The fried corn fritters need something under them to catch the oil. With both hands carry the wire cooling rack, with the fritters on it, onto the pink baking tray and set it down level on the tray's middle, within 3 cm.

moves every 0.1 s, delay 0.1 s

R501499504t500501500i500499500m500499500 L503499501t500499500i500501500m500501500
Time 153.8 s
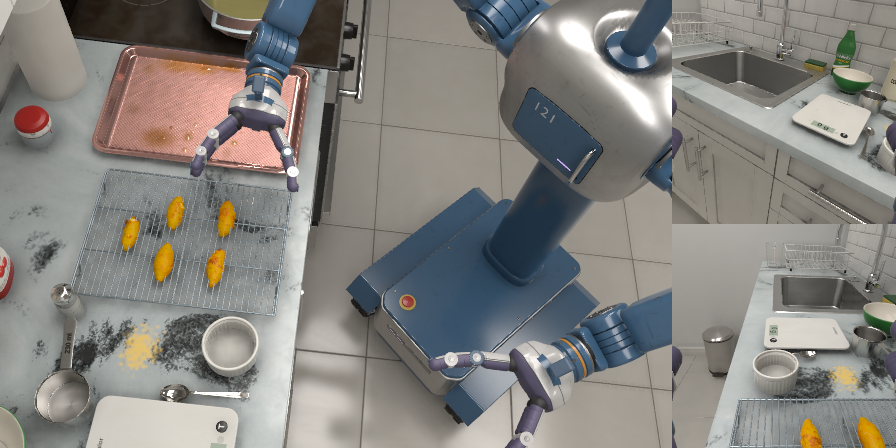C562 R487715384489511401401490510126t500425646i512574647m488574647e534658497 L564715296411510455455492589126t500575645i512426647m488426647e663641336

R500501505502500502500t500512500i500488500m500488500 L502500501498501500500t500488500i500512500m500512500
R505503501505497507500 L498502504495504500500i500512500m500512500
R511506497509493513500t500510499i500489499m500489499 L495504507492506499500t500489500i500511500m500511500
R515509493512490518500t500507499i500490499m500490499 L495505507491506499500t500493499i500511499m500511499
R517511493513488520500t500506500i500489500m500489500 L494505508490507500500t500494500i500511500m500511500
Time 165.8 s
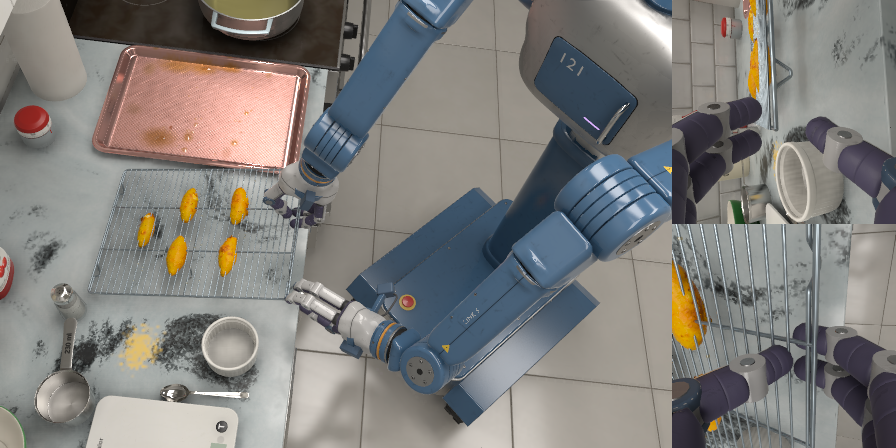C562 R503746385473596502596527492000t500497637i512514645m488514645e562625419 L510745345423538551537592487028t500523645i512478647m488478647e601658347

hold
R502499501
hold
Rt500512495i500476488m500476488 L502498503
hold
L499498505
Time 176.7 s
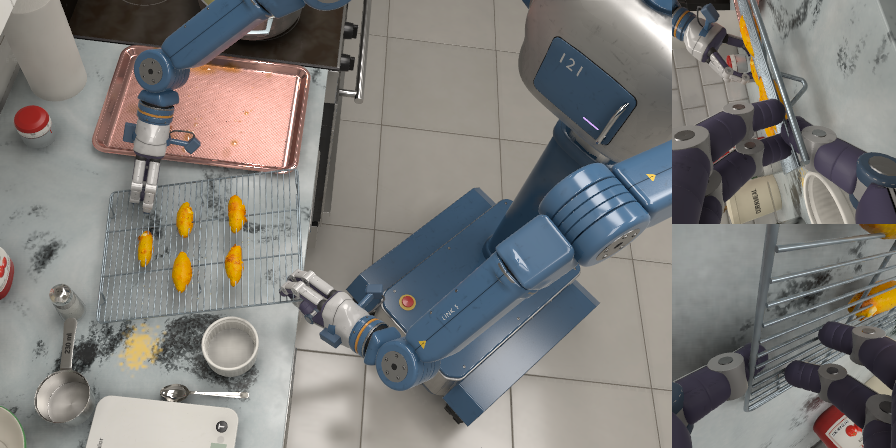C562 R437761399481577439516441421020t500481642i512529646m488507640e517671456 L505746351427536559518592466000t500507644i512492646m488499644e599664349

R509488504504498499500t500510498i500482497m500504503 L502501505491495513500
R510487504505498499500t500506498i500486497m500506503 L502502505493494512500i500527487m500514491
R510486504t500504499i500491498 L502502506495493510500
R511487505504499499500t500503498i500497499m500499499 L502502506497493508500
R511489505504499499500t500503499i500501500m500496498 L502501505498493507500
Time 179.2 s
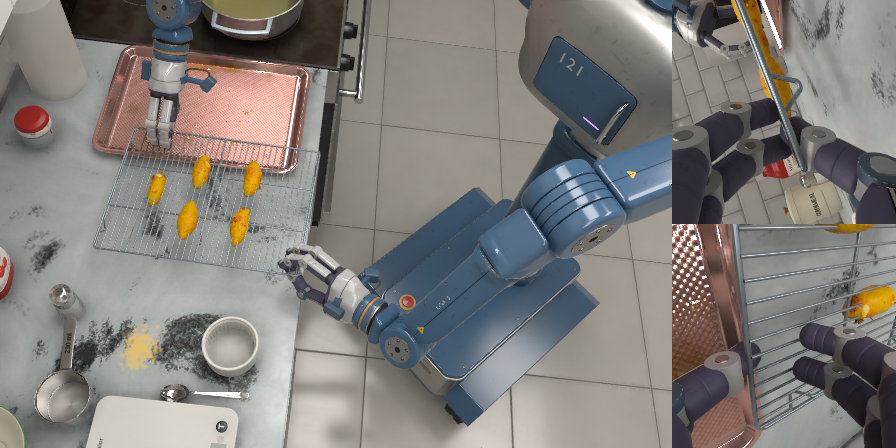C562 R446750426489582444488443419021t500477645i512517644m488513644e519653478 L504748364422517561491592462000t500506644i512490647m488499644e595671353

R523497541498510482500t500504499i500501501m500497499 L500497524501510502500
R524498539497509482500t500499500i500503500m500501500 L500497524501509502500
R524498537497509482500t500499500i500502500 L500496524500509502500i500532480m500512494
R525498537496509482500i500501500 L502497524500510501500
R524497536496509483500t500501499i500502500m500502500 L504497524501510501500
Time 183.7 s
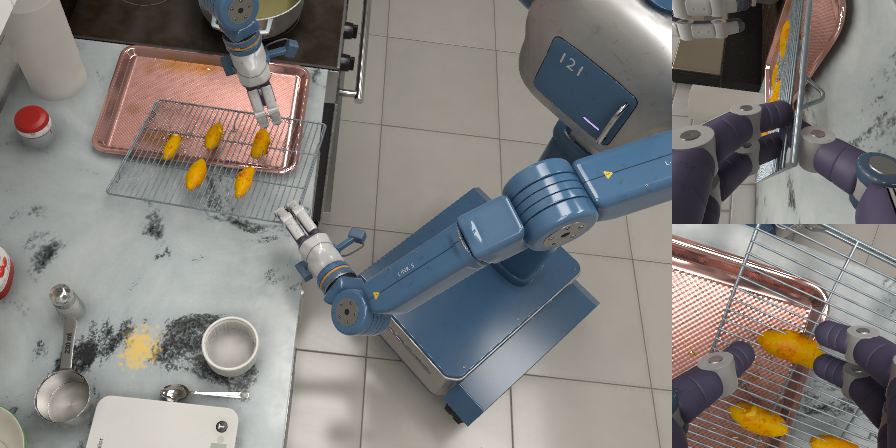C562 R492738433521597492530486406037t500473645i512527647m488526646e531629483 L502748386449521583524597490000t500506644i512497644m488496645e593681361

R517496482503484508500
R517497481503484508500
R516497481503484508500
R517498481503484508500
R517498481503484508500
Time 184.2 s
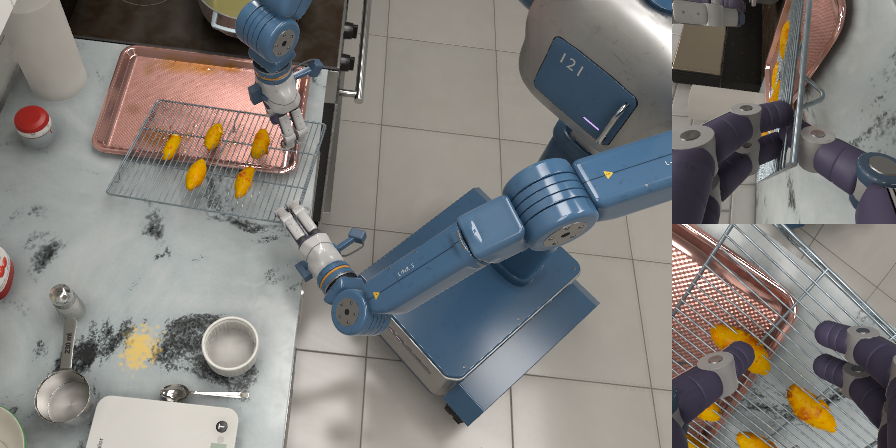C562 R500737421507600503558498419037t500473645i512527647m488526646e539619464 L502748387449521583524597490000t500506644i512497644m488496645e593681361

R516498481503484508500
R516498481503484508500
R517499481503484508500
R517499481503484507500
R515499482503485507500
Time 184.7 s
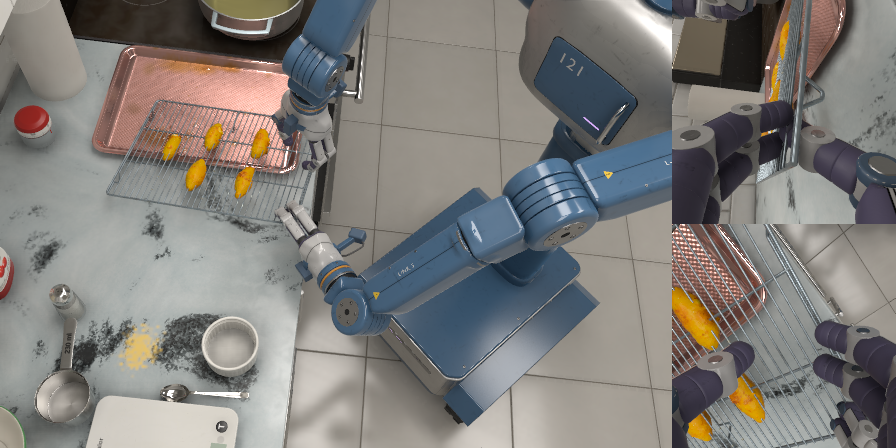C562 R508737410491599509578512439037t500473645i512527647m488526646e554613441 L502748387449521583524597490000t500506644i512497644m488496645e593681361

R512499485502487506500 Li500519490m500523486
R510499489501491504500
R507498493501494503500
R504498497500497501500
hold
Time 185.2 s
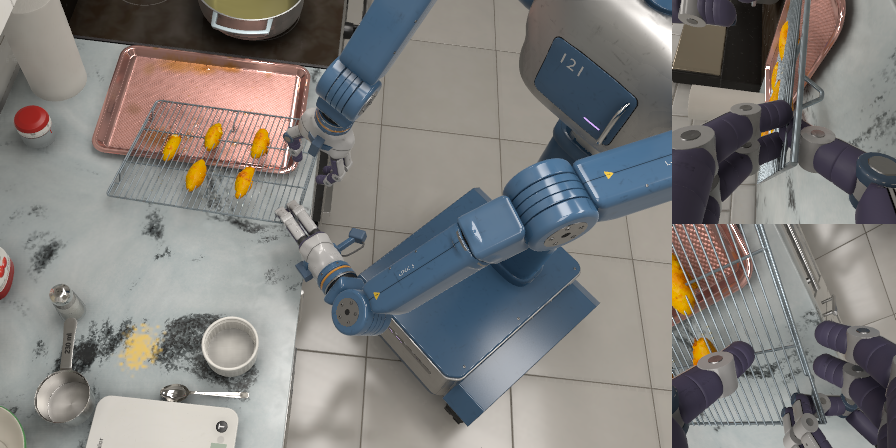C562 R512737405482598510585520452037t500473645i512527647m488526646e565613430 L502748386449521583524597490000t500506644i512497645m488496645e593681361

hold
hold
hold
hold
R503499500 L508498504
L507497503
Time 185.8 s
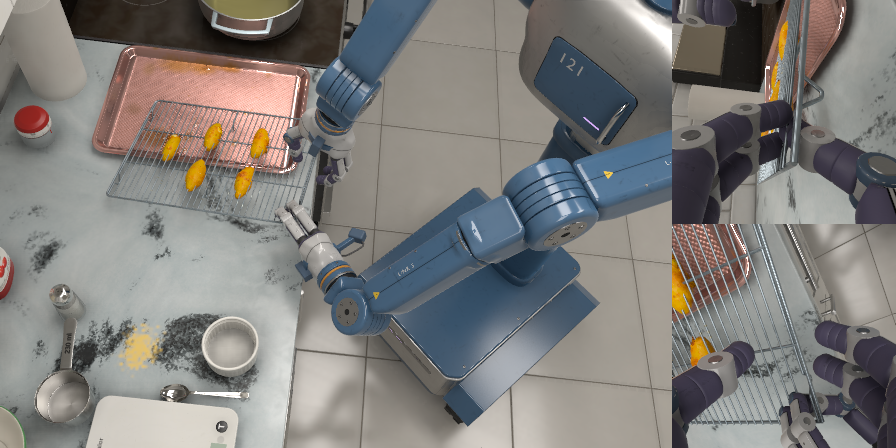C562 R512737405483598510586520452037t500473645i512527647m488526646e565613431 L502748386449521583524597490000t500506644i512497645m488496645e593681361

R503499500
hold
hold
R501501502499497501500
R500505503498494502500
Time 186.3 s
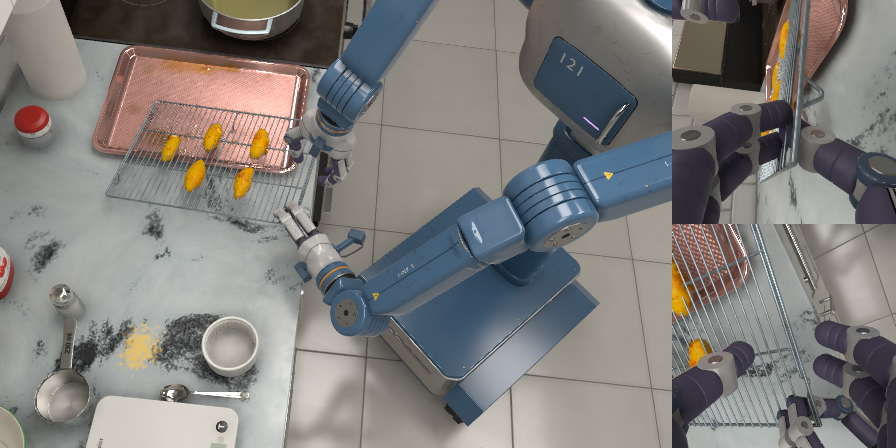C562 R512737404483598509586520452037t500473645i512527647m488526646e565613430 L502748386449521583524597490000t500506644i512497645m488496645e593681360

R498510505497491504500
R496513506497488505500
R495514507497486506500
R495515508497486505500
R497514508497490504500
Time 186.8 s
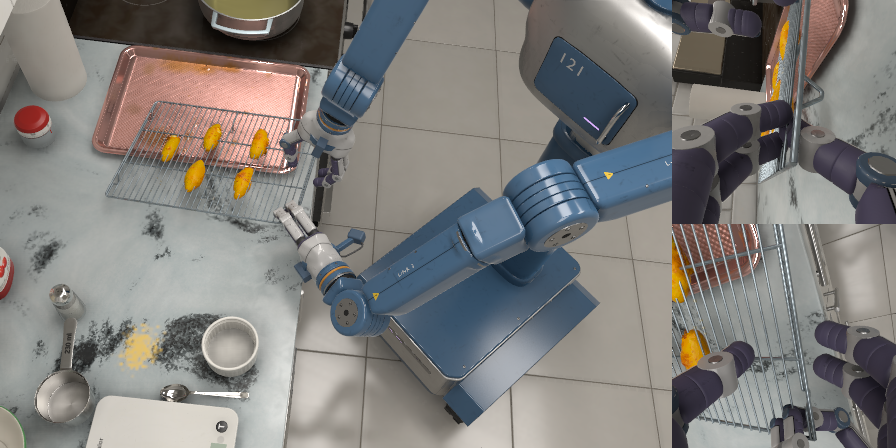C562 R509743406475597500592524469037t500473645i512527647m488526646e559615433 L502748386449521583524597490000t500506644i512497645m488496645e593681360

R499514507498493503500
R501514505 Lt500473483i500519489m500523485
R503513504
R503509505
R503506506500500503500t500505500i500494499m500495500
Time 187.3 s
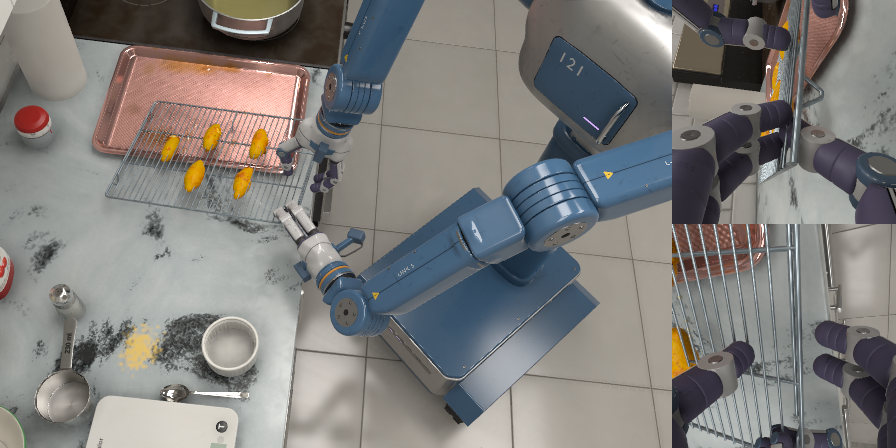C562 R509749406473596496594526476037t500472645i512527647m488526646e555618432 L502748386449521583524597490000t500506644i512497644m488496645e593681360

R501503507501500504500
R501503507501500504500t500505500i500494500
R501503507500500504500t500505500i500495500m500495500
R502504506500500503500t500505500i500496500m500495500
Rt500505500i500499500
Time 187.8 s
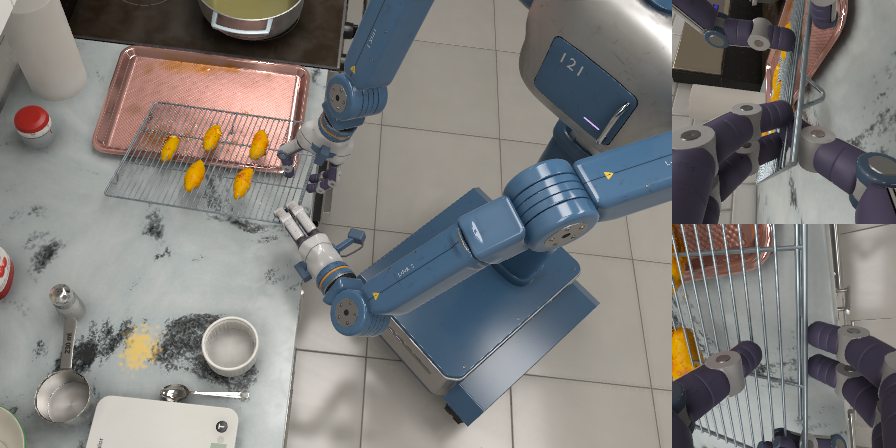C562 R508749407467595497592531476025t500479645i512521647m488521647e557619430 L502748386449521583524597490000t500506644i512497644m488496645e593681360

R504504506t500505500m500501500
Rt500505500
Rt500511495i500489496m500489496
Rt500523488i500479492m500478491
Rt500532480i500472487m500471487
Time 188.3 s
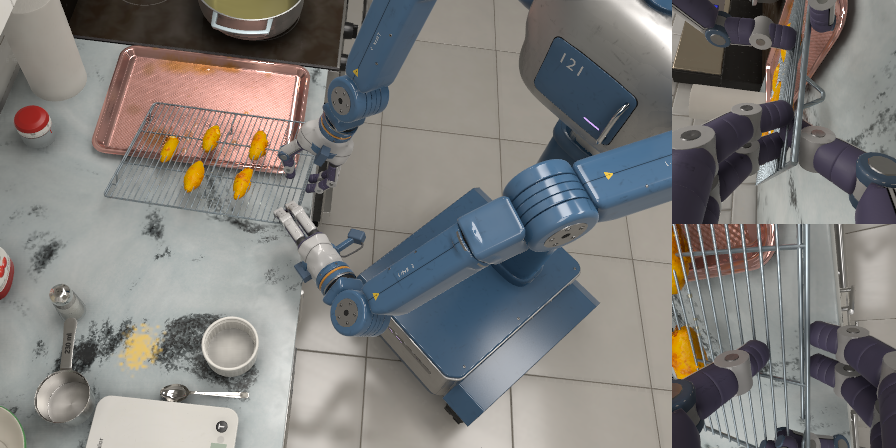C562 R507749407467594498592532476021t500482645i512520647m488520646e557619429 L502748386449521583524597490000t500506644i512497644m488496645e593681360

Ri500474489m500474489
R506505507499501500500t500531483 L508499506
R507506507499502499500t500529484m500476489
R507507506499504499500t500519490i500479490m500478489 L507500507500500499500
R508507505498505499500 L507500507499500500500
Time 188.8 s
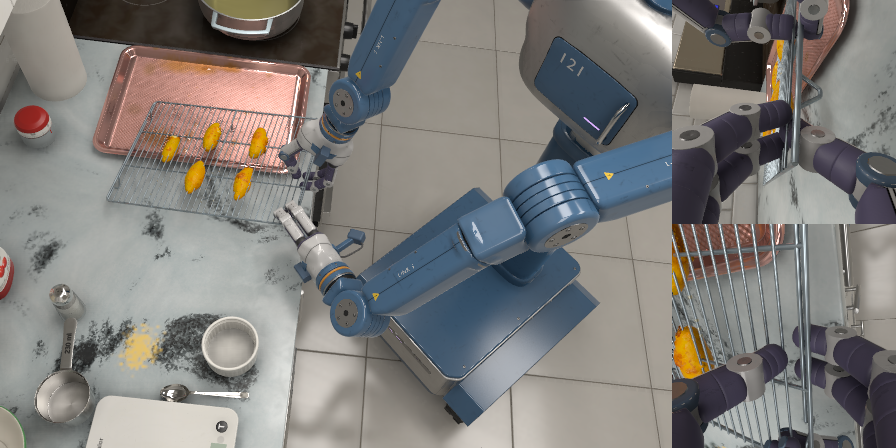C562 R507749406465594499591534475003t500494639i512513645m488514645e558619428 L502747386449521583524597490000t500506644i512497644m488496645e593681360

R509506504498507499500 L507500507499500501500
R509505503499509499500 L506500507499500501500
R508504502500510499500 L506500508500499501500
R507503501500510499500 L506500508500499501500
R507503500499510499500 L505500508500499501500m500524484
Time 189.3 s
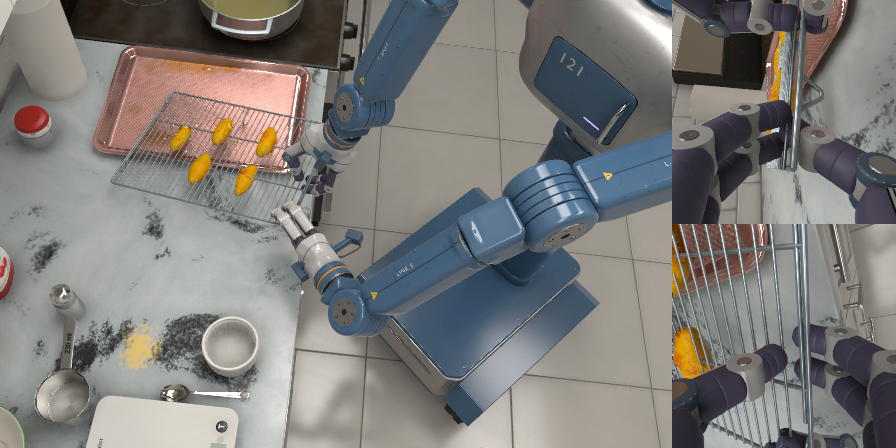C562 R508749405464593504586535462003t500493639i512513645m488514645e564621422 L501748386448521583521597488000t500506644i512496644m488496645e593681361

R506502499499510499500 L505500508500499501500
R505500498500509498500 L506500507501499500500
R504500498500507496500 L507499507502500499500
R504500499500505496500 Lt500475485m500526483
R503500500500503497500 L508499507
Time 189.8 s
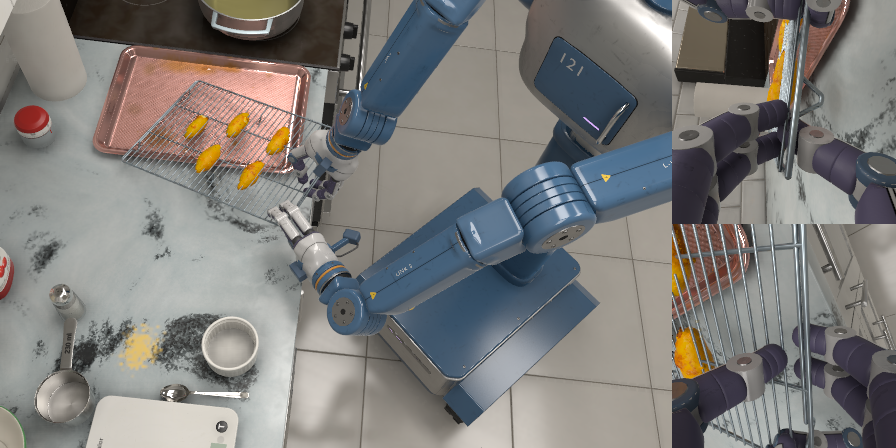C562 R510749404466593510580534450003t500493639i512513645m488514645e567622419 L499748386447520582520597488000t500504643i512496645m488494646e593683361

L508499507501499499500
hold
Lt500476485m500527481
R504501502 L510500507
hold
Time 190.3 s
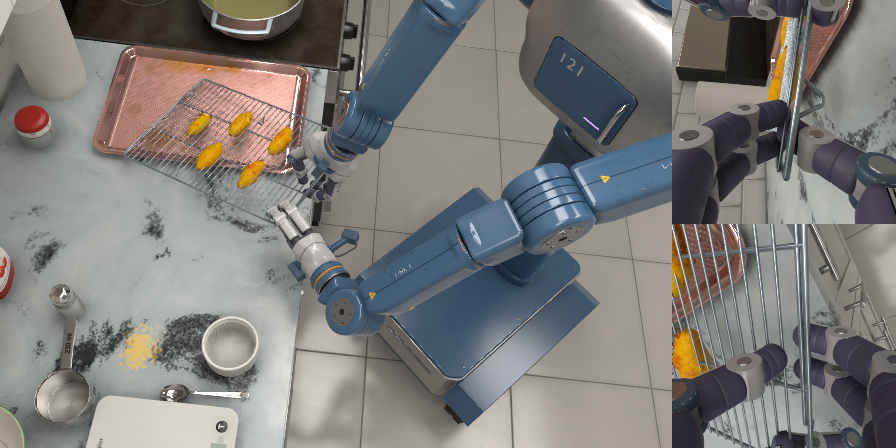C562 R510749403467594512579534448003t500493639i512514646m488513645e567622419 L499747386447520582519597489000t500504643i512496645m488494646e593683361

R503499502500501497500 L510500507502500497500
R503498502501501495500 L510500507503499495500
R503497502502500494500 L511500507504499493500
R503496502502500493500 L511500507504499493500
R503496502502500493500 L510500507504499493500
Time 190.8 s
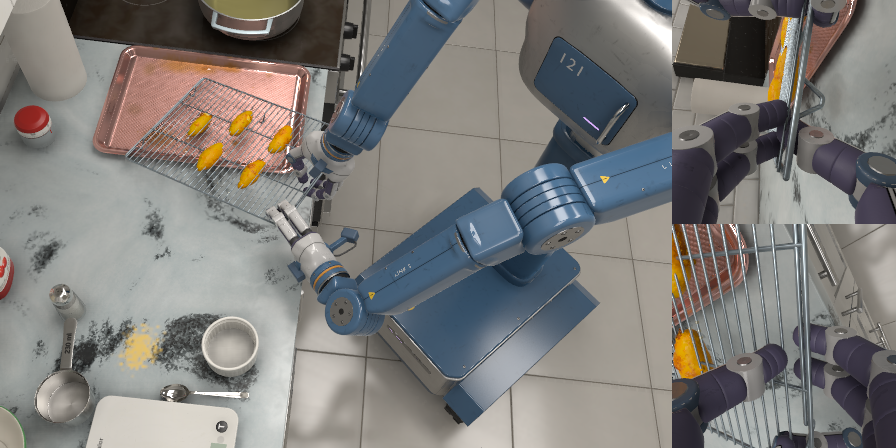C562 R510748404472595515580531449003t500493639i512514646m488513645e565621420 L499747386448520583525596492000t500504643i512496645m488494646e593684361

R503497502501500494500 L510500507503499494500t500482490i500516491m500522486
R504499501500500495500i500478488 L511500507502499496500t500494497i500506497m500508496
R504499501 Lt500501500i500499500m500499500
Lt500503500i500497500m500497500
Lt500504500i500495500m500495500
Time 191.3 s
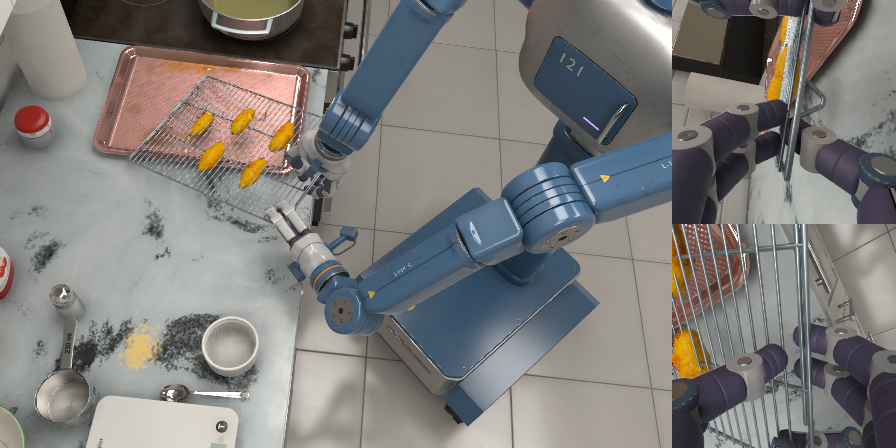C562 R510747404477596517582529450003t500494639i512514645m488514645e564621422 L499747386447521582529595495000t500507643i512494645m488492646e593683361

Lt500514501i500485501m500486500
R503500501 Lt500517501
Lt500514501m500491500
Lt500505501
Lt500499501
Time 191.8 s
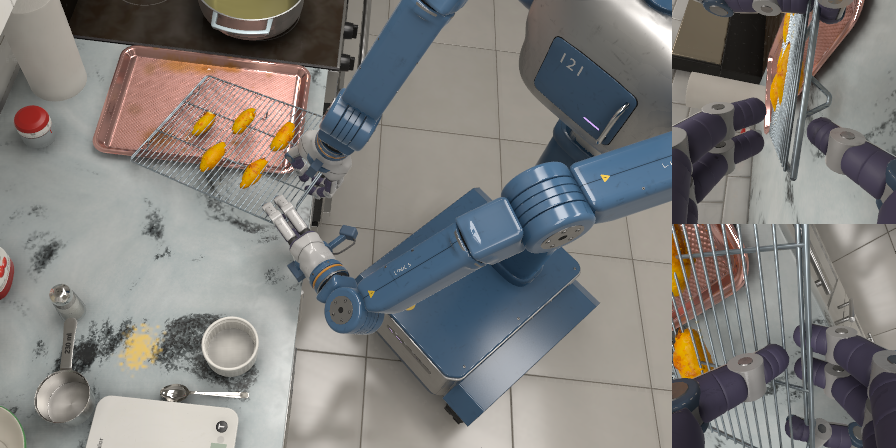C562 R510747404477596517582529450003t500494639i512514646m488514645e564621421 L498747386447521582529595495028t500524645i512480646m488479646e593683361

hold
Rt500517491i500477488
L512501505
L515501499
L519501493
L523500487
R501499501 L525500483502500498500t500506500i500493500m500494500
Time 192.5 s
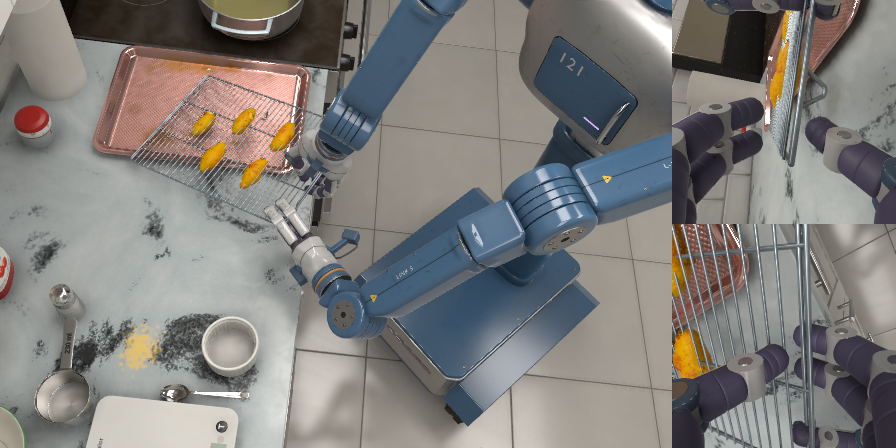C562 R510747404477596517582529450003t500494639i512514646m488514645e564621421 L500747382447521582529596495026t500522645i512479646m488479646e594681358

R498499505499500499500 L526496480t500518500i500481500m500482500
R494500511499499499500 L527492478501500498500t500519500i500481500m500481500
R489500519499497499500 L527489477i500486500m500486500
R486500526499495499500 L526489479
R485500533500493499500 L521491484
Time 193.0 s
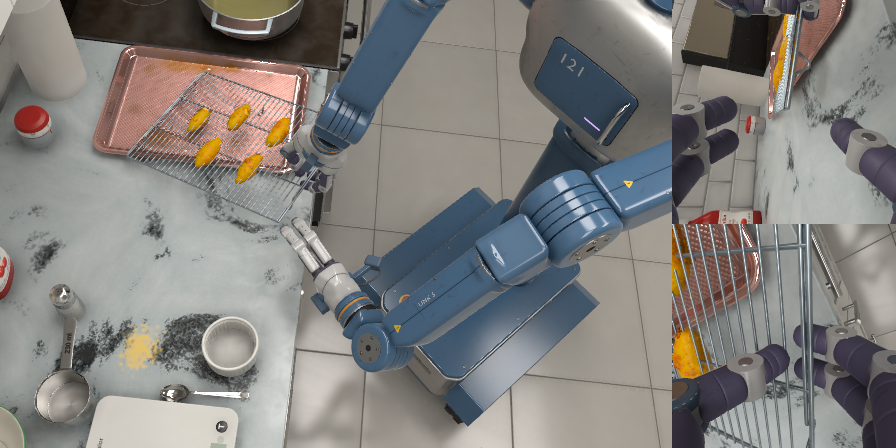C562 R506747409476596516583529453002t500495638i512514646m488514645e556620429 L509742368446520582528596495063t500541645i512461646m488461646e597672350

R487501538500492498500t500516493i500476487 L516494490
R489503540500491499500 L512498497501500499500
R492505541501490500500
R495509542502490502500 L506500505
R497512541502490503500
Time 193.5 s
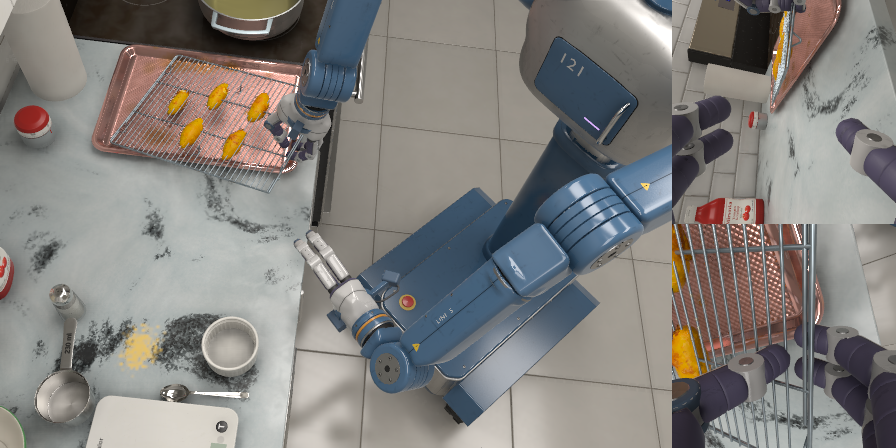C562 R500748424474596513589529464002t500495639i512515646m488514645e543619448 L514740363446520582529596495066t500542645i512459646m488459646e598669348

R499515540502489503500
R501515539502489503500
R502513538501490502500
R503509536501491500500
R504506531501493499500
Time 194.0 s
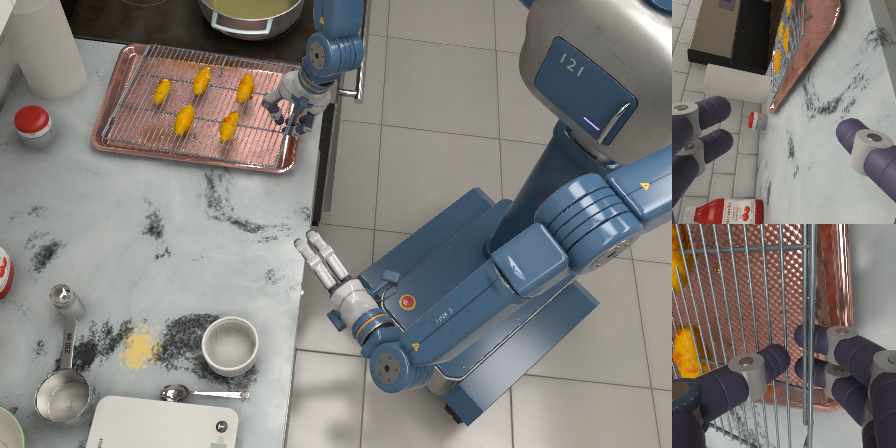C562 R497755443463593508591538483002t500495639i512514646m488514646e529633488 L514740363446520582529596495066t500542645i512459646m488459646e598669348

R504503524501495498500
R504501516
hold
R503499507501500498500
hold
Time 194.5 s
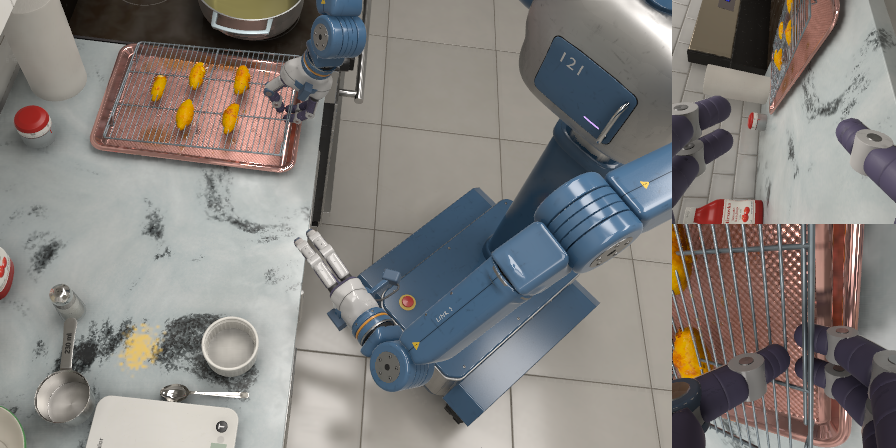C562 R498756449462592506591539488002t500495639i512514646m488514646e529642503 L514740363446520582529596495066t500542645i512459646m488459646e598669348

hold
hold
hold
R503500508 L505500504
R503501508t500515493i500475486m500477488 L505501504
